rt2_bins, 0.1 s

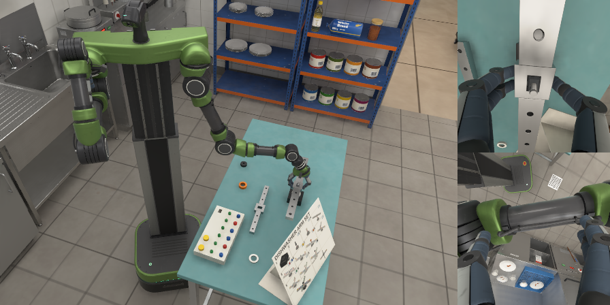R 253 -201 1659, 0 0 -100, 100 0 0, 126, tips 0 -75 146, 12 74 147, -12 74 147. L 225 747 966, -1 0 -100, 48 88 -1, 46, tips 0 31 145, 12 -31 146, -12 -31 147. Base. Camera 1488 93 2451, -72 15 -68, 17 98 3

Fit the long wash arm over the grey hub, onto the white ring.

0 128 128 128 128 128 128 0 128 128 128 128 128 128 128 128 128 128 128 126 128 128 128 193 128 128 128 128 128 128 128 128 128 128 128 128
